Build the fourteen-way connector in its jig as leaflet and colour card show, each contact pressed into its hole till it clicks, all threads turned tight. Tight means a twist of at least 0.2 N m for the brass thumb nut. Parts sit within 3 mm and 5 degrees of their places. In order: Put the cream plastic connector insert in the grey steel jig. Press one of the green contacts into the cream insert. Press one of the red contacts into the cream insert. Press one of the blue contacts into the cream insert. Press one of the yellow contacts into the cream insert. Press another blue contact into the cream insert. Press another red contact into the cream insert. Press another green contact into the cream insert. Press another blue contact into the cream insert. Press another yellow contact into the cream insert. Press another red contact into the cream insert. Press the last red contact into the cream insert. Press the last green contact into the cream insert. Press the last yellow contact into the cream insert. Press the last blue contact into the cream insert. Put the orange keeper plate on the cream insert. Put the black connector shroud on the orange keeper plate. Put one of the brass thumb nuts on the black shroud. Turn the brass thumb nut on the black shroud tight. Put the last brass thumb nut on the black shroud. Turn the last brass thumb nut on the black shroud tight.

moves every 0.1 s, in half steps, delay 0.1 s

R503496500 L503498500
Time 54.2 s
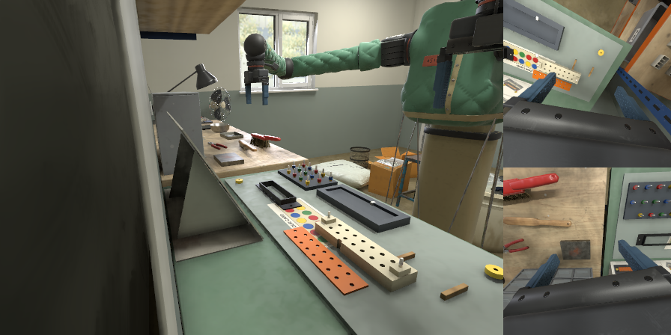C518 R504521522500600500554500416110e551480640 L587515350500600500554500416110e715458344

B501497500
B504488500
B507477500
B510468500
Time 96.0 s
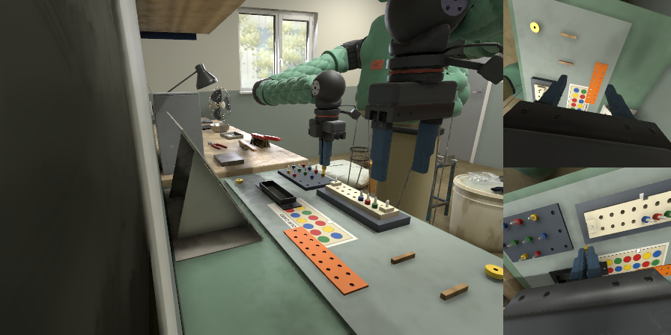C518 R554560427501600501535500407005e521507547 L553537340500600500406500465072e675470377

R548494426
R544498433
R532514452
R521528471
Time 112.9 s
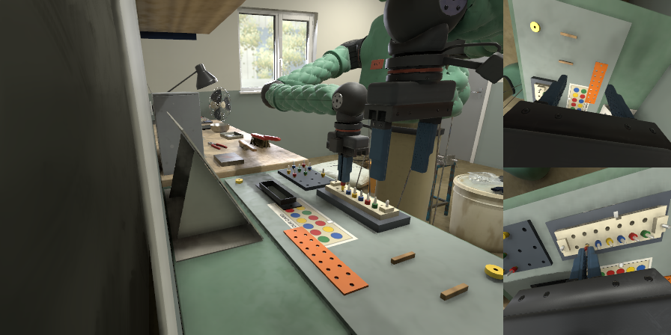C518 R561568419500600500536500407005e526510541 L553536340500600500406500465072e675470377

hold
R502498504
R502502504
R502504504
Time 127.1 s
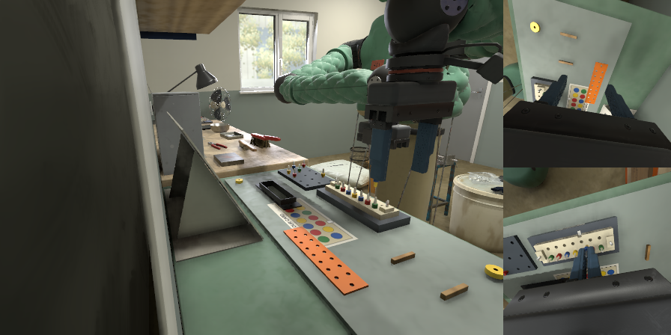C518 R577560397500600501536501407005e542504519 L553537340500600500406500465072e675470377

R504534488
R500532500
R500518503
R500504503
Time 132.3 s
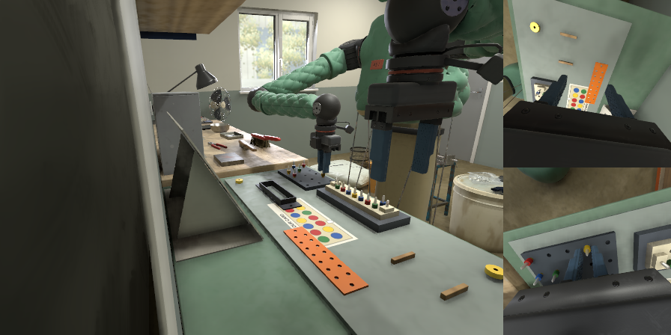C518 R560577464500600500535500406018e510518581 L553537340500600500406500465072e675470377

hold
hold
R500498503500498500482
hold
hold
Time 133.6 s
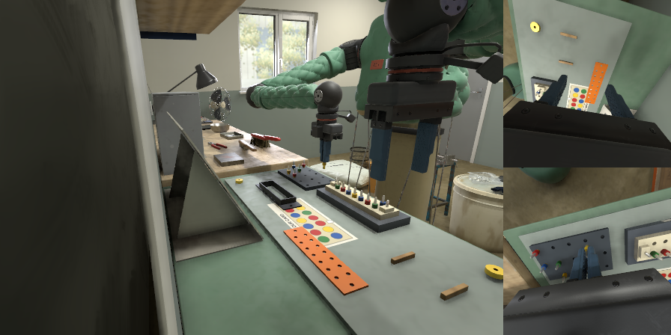C518 R560563461500600500536499407005e509510574 L553536340500600500406500465072e675470377

R528484397
R526492396e546500395
R526494395e552502397
R526494398e556498398
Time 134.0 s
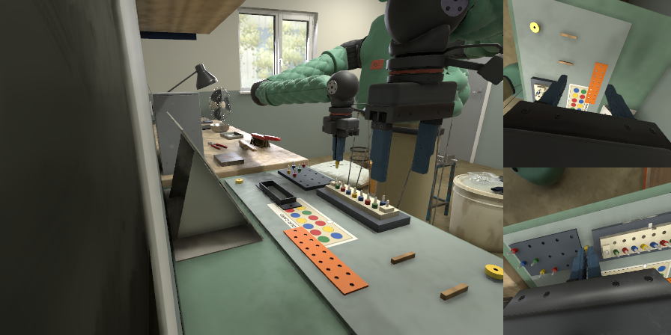C518 R566560438501600501536501407005e518509552 L553537340500600500406500465072e675470377

R528492397e562494397
R526494395e566492398
R526496398e571492401
R525498404
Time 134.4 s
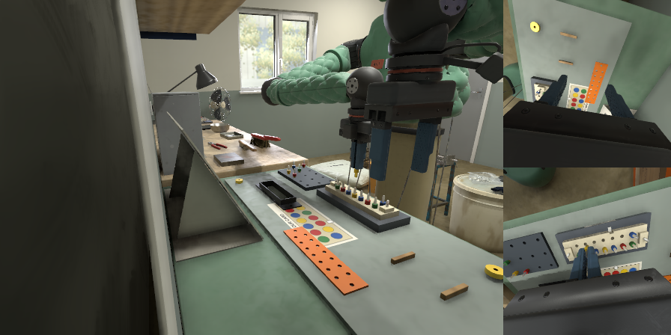C518 R572560414501600501536500407005e531506532 L553537340500600500406500465072e675470377

R518512427
R511528454
R504536481
R501534498
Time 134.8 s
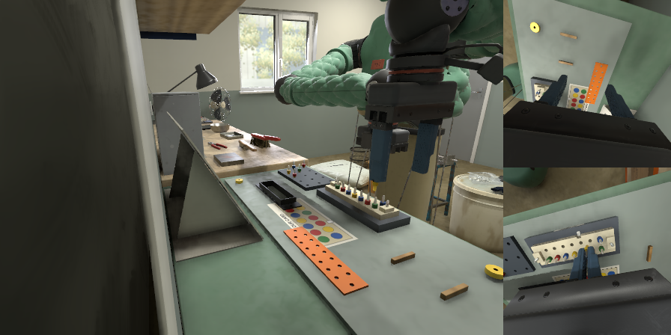C518 R576564399501600501536500407005e540507522 L553537340500600500406500465072e675470377

R498520503
R500504503
hold
hold
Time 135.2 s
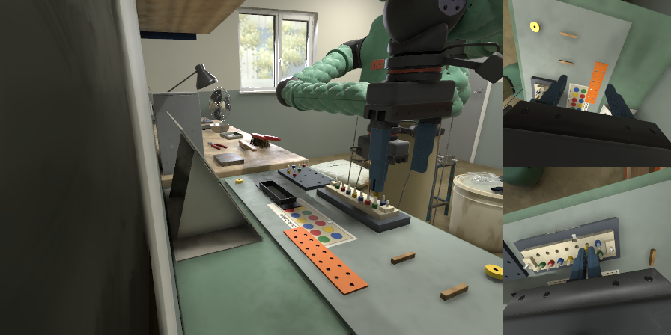C518 R575568399501600500536500407005e540508522 L553536340500600500406500465072e675470377

R500498503
R500500503
R502500504
R502502504
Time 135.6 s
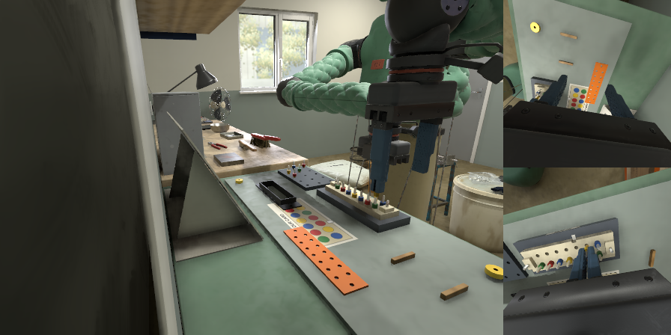C518 R576569399500600500536500407005e540508522 L553537340500600500406500465072e675470377

R499506504
R500506503
R500506503
R502506504
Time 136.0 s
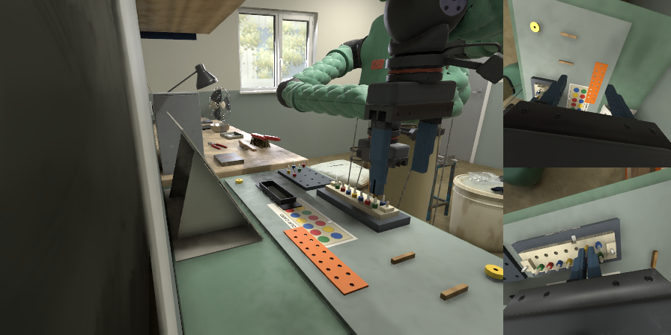C518 R576570399500600500536500407005e541509522 L553536340500600500406500465072e675470377

R502506504
R500506503
R500506503
R500506503
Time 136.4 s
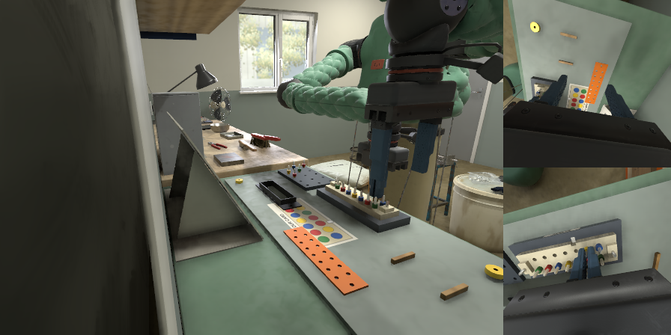C518 R575573399500600500536500407005e541510522 L553536340500600500406500465072e675470377

R502508504
R502512504
R500516503
hold
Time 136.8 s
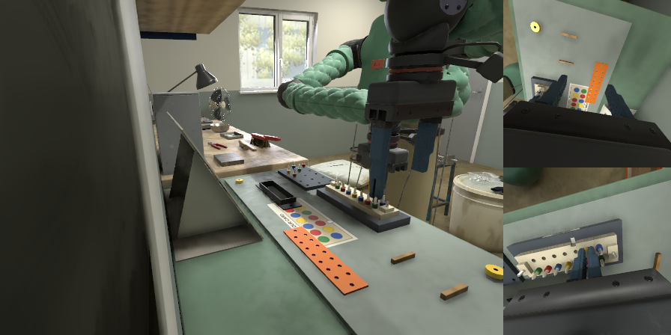C518 R576573400500600500536499407005e541510522 L553536340500600500406500465072e675470377

hold
R500504503
R500496503499502502510
R500496503499502502508
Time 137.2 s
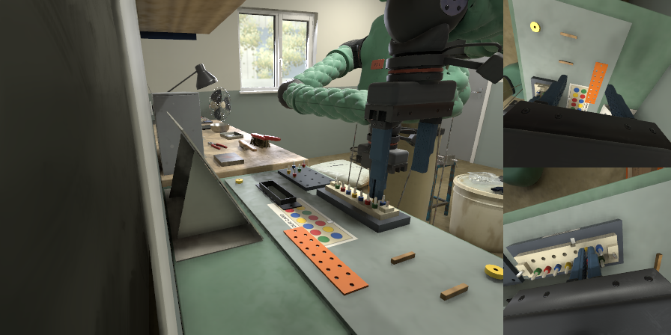C518 R576573399500600500536500407005e541510522 L553537340500600500406500465072e675470377

hold
hold
R502492504
R502474504
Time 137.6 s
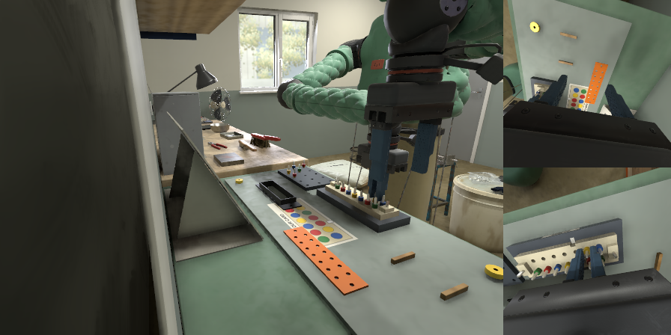C518 R575573399500600500535500406013e541510522 L553537340500600500406500465072e675470377

R499458509500500500505
R481458533e485498514
R464468563
R452482584
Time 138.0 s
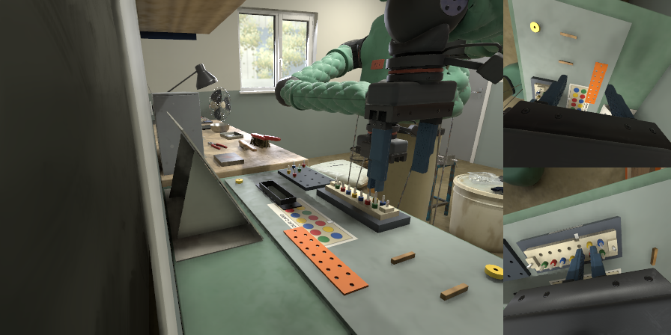C518 R573566404500600500535500406018e534508529 L553537340500600500406500465072e675470377

R446490592
R443496597
R444498595
R446498592e459512577
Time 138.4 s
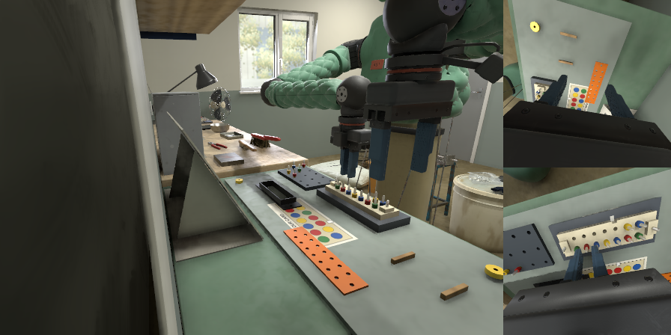C518 R561565424500600499535499406018e520508548 L553536340500600500406500465072e675470377

R445498593e461512581
R445498596e463508582
R443498597
R444498595
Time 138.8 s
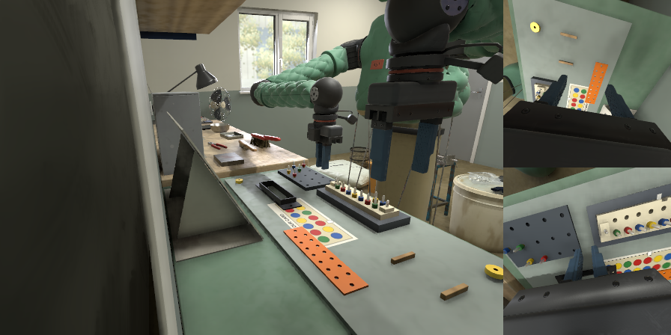C518 R548565444500600499535499406018e511509569 L553537340500600500406500465072e675470377

R446500592
R453508582
R464516563
R477530538
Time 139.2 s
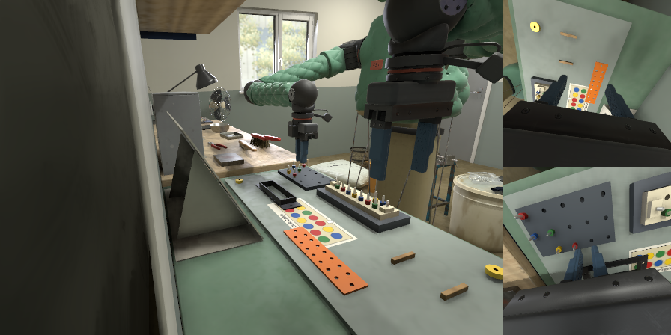C518 R537566462500600499535499406018e505509587 L553536340500600500406500465072e675470377

R492542519
R498544506
R499538504
R500520503
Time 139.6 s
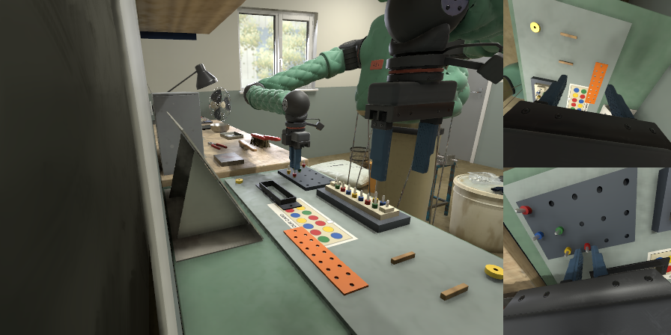C518 R535575466500600500535500406018e506513589 L553537340500600500406500465072e675470377

hold
hold
hold
R500498503500500500482
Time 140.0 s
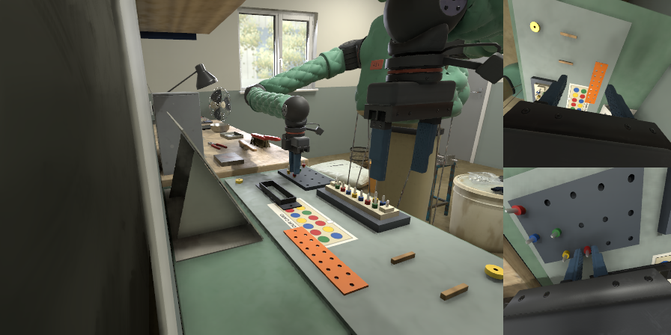C518 R535577466500600500535500406018e506513589 L553536340500600500406500465072e675470377

hold
hold
hold
R500494503
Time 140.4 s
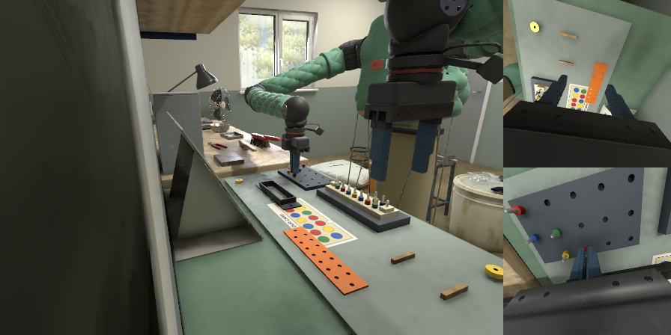C518 R535577466500600500535500406005e506513589 L553537340500600500406500465072e675470377

R500480503
R502462501
R503440500
R509426491
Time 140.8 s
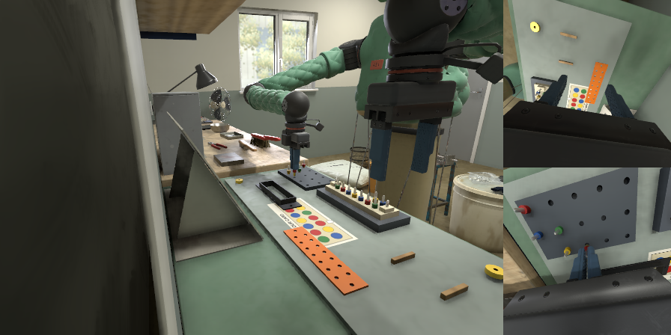C518 R535570465500600500535500406005e505509589 L553537340500600500406500465072e675470377

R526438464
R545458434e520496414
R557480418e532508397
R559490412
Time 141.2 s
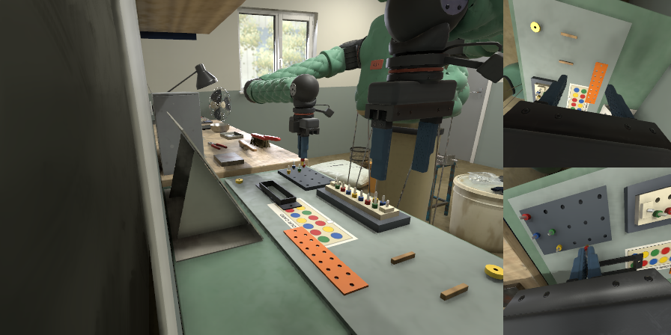C518 R543561453500600500535500406005e508507574 L553536340500600500406500465072e675470377

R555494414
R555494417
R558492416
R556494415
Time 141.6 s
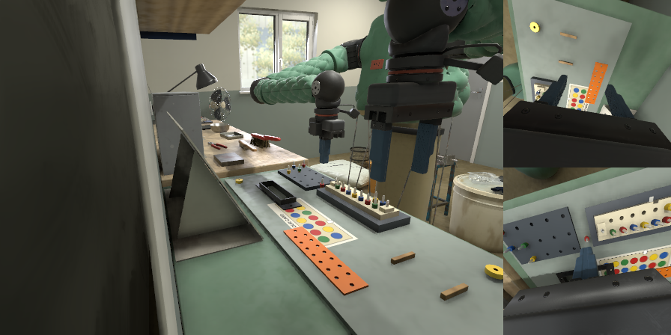C518 R555560433500600501535500406000e516506554 L553537340500600500406500465072e675470377

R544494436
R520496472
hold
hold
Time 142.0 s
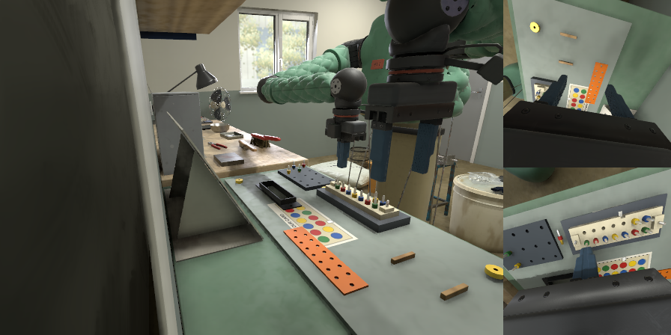C518 R561560424500600500535500406000e521505545 L553537340500600500406500465072e675470377

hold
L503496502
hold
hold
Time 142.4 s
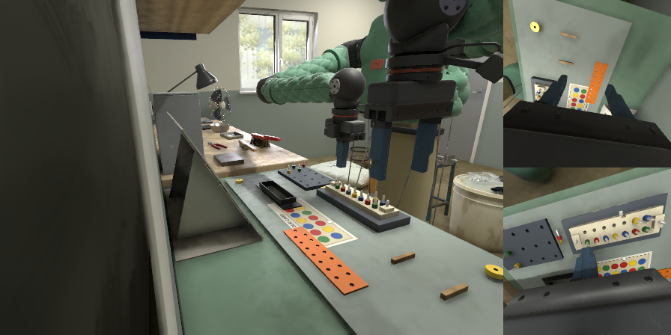C518 R561560424500600500535500406000e521505545 L553536340500600500406500465072e675470377

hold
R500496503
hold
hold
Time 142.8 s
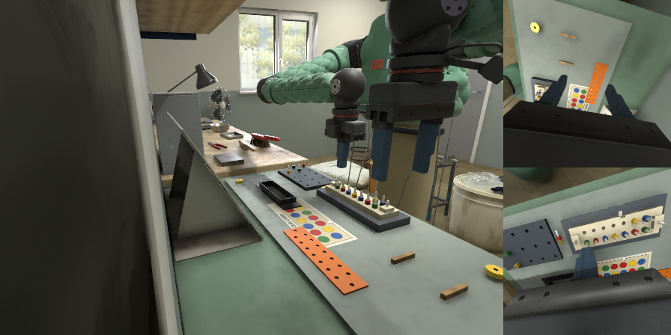C518 R561560424500600500535500406000e521505545 L553537340500600500406500465072e675470377

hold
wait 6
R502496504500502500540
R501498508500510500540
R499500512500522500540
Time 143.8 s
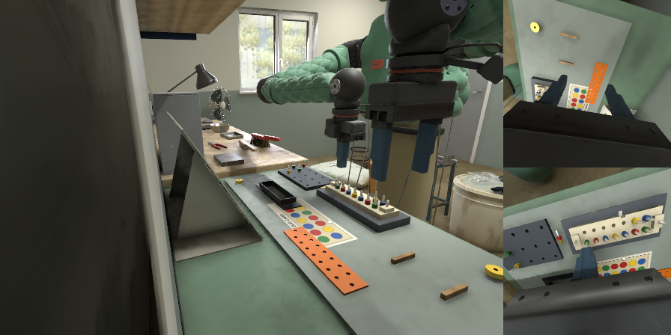C518 R561560424500600500533500406006e521506545 L553537340500600500406500465072e675470377

R496500519500536500540
R497500525500548500500
R497502528500556500500
R497502528500558500500
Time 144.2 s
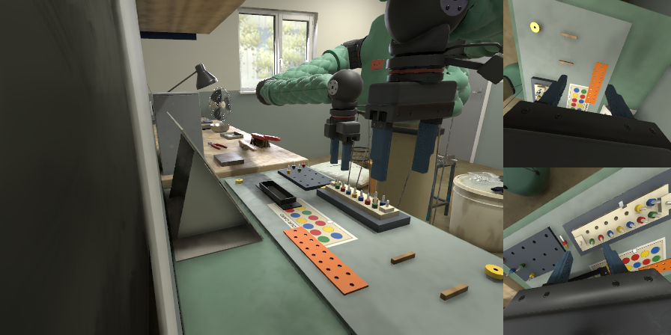C518 R560561428500600500504500400057e520509549 L553537340500600500406500465072e675470377

R495504528500558500500
R496504526500558500500e505532514
R497502528500558500500e506532512
R496502529500560500500e505530514
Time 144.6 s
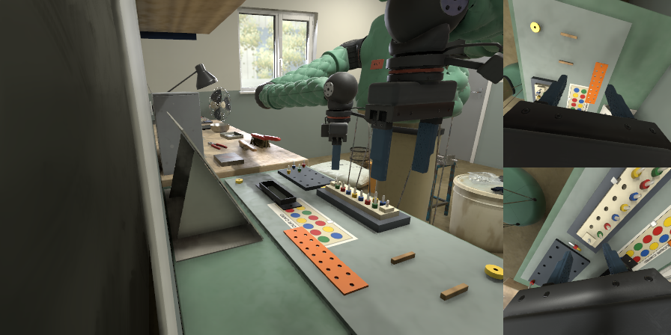C518 R559562434500600500460500408057e519515555 L553536340500600500406500465072e675470377

R495502528500558500500e505528514
R497506528500558500500e506528512
R497506525500558500500e509530511
R496508522500556500500e510532510
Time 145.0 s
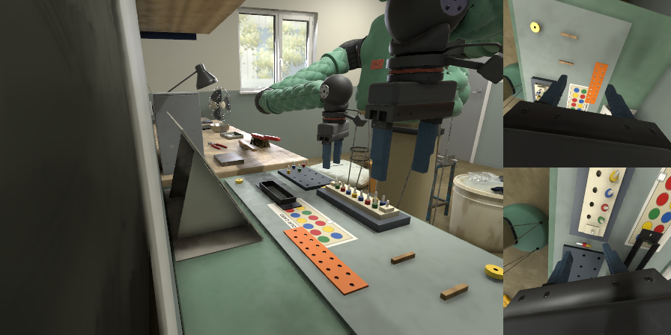C518 R558563439500600500424500435057e519520560 L553536340500600500406500465072e675470377

R498514520500548500500e510530507
R499518519502536501500e510526507
R499526514502518501500
R500528510
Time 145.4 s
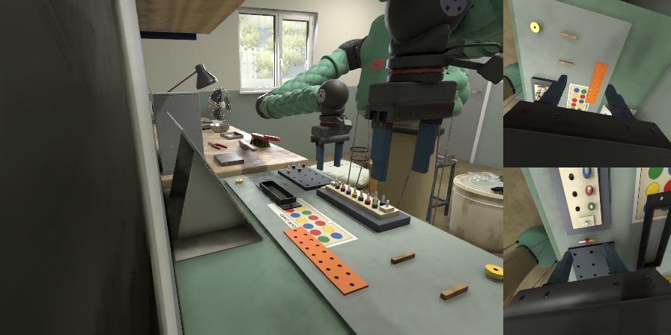C518 R557567443500600501407500462057e520526563 L553536340500600500406500465072e675470377

R501518506
hold
hold
hold
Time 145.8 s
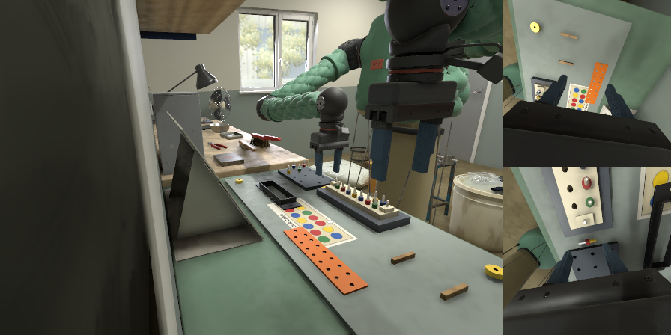C518 R557571443500600501407500462057e521527564 L553537340500600500406500465072e675470377

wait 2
R500512503497502500500
R502526501497504500500
R502532501500504500500
R502528501500504500500
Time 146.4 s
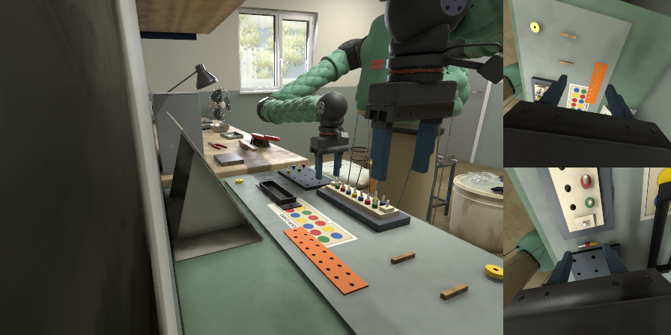C518 R558575443500600500407500464057e521529565 L553536340500600500406500465072e675470377

R500526503
R500524503
R500522503
R502520504
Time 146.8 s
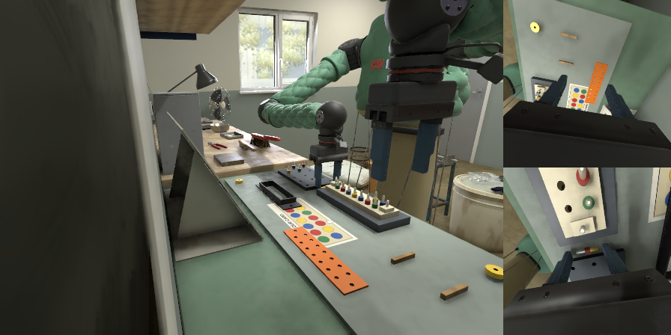C518 R557582443500600500406500466057e523532565 L553537340500600500406500465072e675470377

hold
R500500503
R500496500500500500479
hold
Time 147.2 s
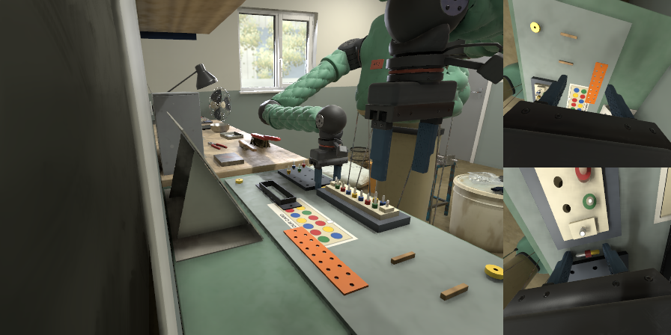C518 R557584443500600500406500466057e523532565 L553536340500600500406500465072e675470377

R500496503
hold
hold
hold
R502478501500500500491
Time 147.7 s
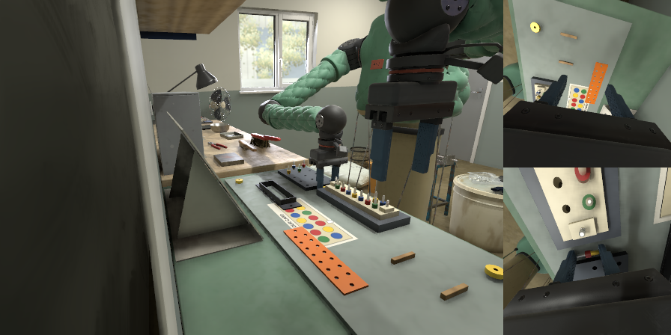C518 R557584443500600500406500466042e523532565 L553537340500600500406500465072e675470377

R499462504
R489460515
R479470529
R468482541
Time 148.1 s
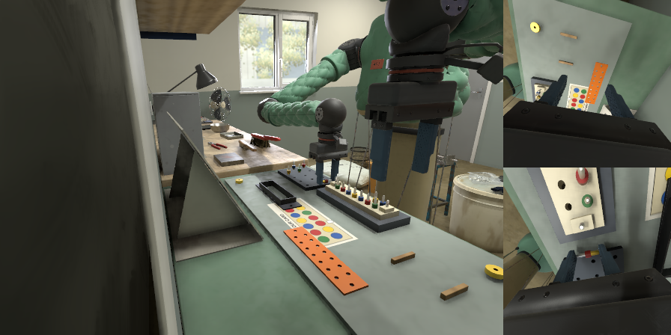C518 R556577445500600500406500465042e520529568 L553537340500600500406500465072e675470377

R463492545e487502535
R460498545e489504536
R465500541e491504533
R476506530e495504521
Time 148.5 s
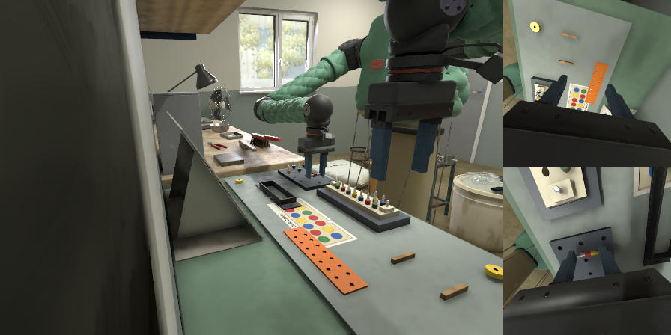C518 R547576454500600500406500466042e516529578 L553536340500600500406500465072e675470377

R490514517
R497518508
R500516503
R500510503
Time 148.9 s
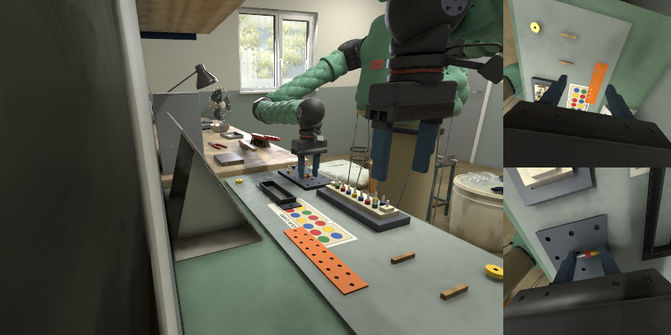C518 R545580457500600500406500465042e516530580 L553537340500600500406500465072e675470377

hold
hold
hold
hold
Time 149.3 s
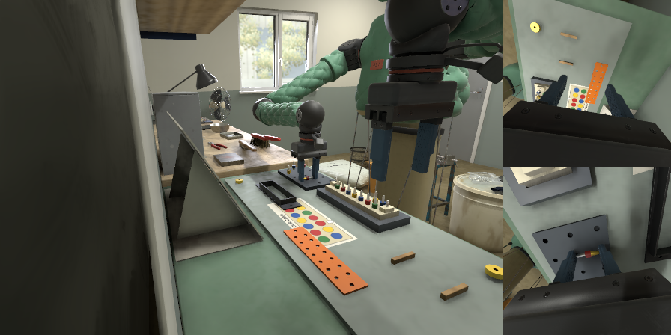C518 R545581457500600500406500466042e516530580 L553536340500600500406500465072e675470377

R502496501500500500513
hold
R500496503
hold
R500494503
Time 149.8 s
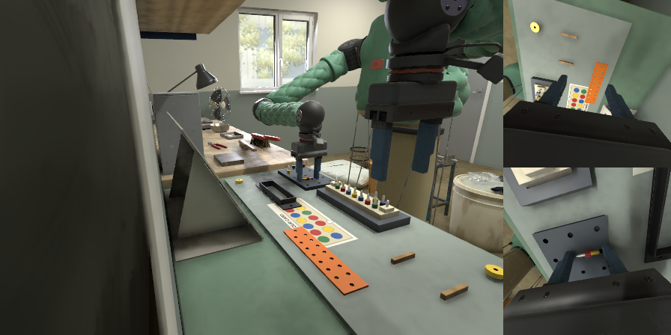C518 R545581457500600500406500466055e516530580 L553537340500600500406500465072e675470377

R500476503
R500458503
R500454503
R503458502
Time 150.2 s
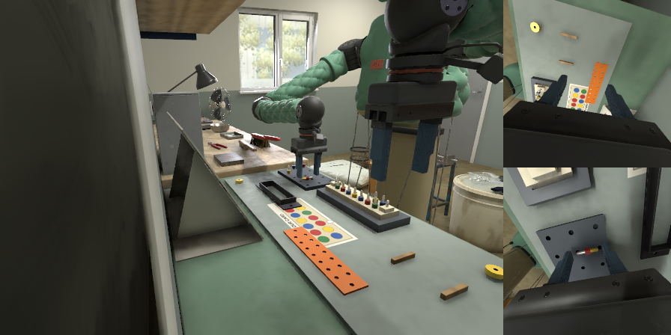C518 R545575457500600500406500466055e515527580 L553537340500600500406500465072e675470377

R502472501
R500488503
hold
hold
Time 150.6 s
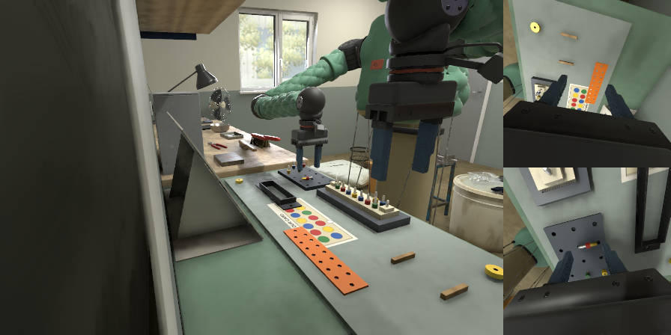C518 R545571457500600500406500466055e514526579 L553537340500600500406500465072e675470377

hold
hold
R502498504501492506469
R502498504503482510500
R501496506507472515500
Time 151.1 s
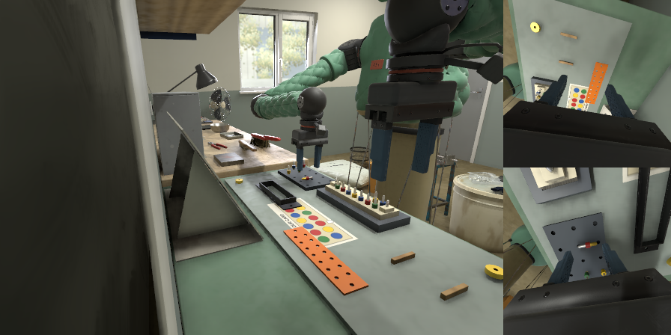C518 R545571457496600501409497459050e514524578 L553536340500600500406500465072e675470377

R501496508510462520500
R501496508511458523500
R503496507510456524500
R503496507510456524500
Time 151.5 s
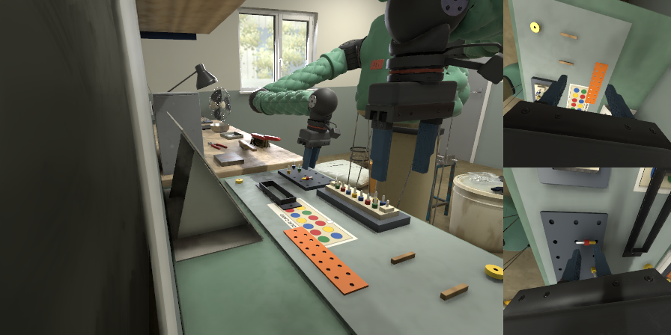C518 R545571458479598505427488433024e512516574 L553537340500600500406500465072e675470377

R500496507511456523500
R501494506512456524500
R502494504511456523500
R503494502511456523500
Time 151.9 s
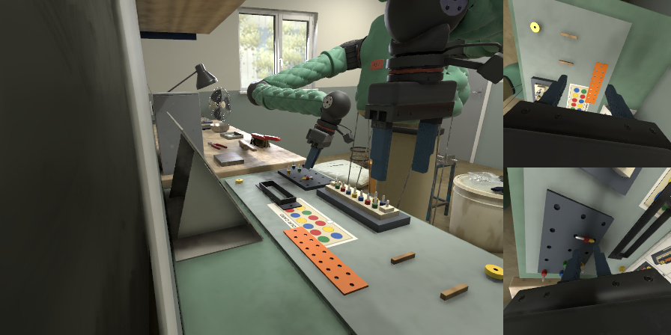C518 R545570459462592504452484414024e510509570 L553536340500600500406500465072e675470377

R504494505510456524500e500468476
R504494505511456525500
R503494502511456523500
R503496502511456523500
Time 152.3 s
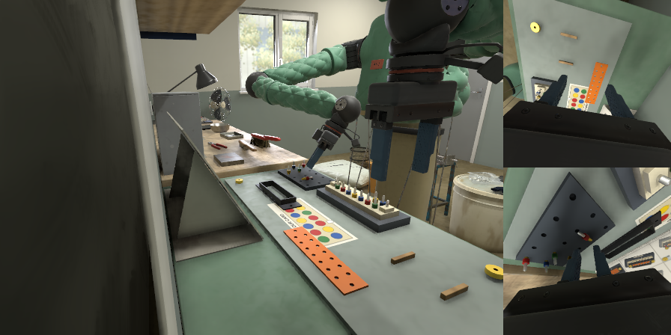C518 R546570459444583494492487401024e509498566 L553536340500600500406500465072e675470377

R505496504511458523500
R506494502511458523500
R507494500510460520500
R504494501508470516500
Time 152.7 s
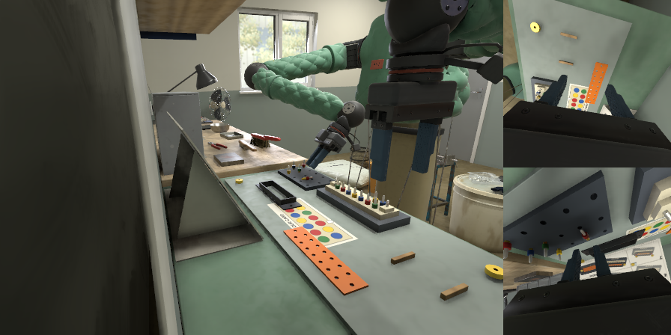C518 R547569459435574481525496403024e508489563 L553537340500600500406500465072e675470377

R503494502505480511500
R502498504501490506500
hold
R500498503500500500500
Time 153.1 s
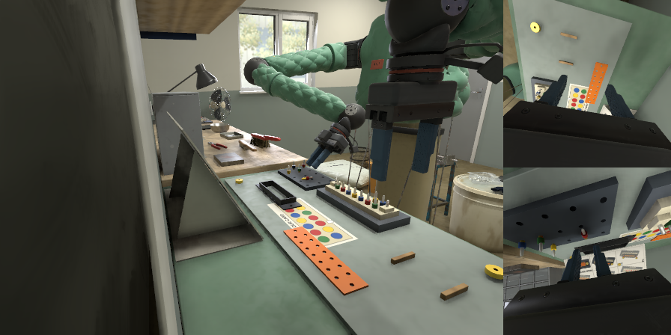C518 R547569459433570476534500406024e508486562 L553537340500600500406500465072e675470377

hold
hold
R494508501
R488520499
R486524499
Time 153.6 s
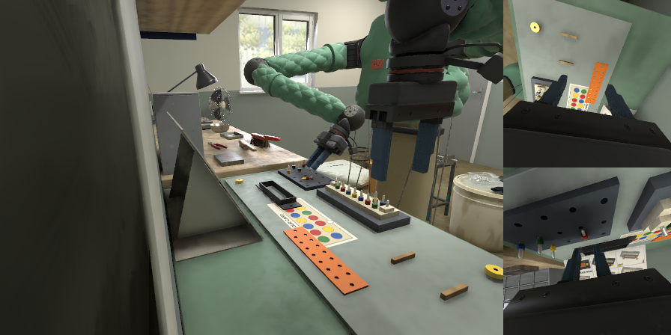C518 R546572458433571476534500406024e508487562 L553536340500600500406500465072e675470377

R488524499
R493520500
R494516501e505520496
R494514501e504518498
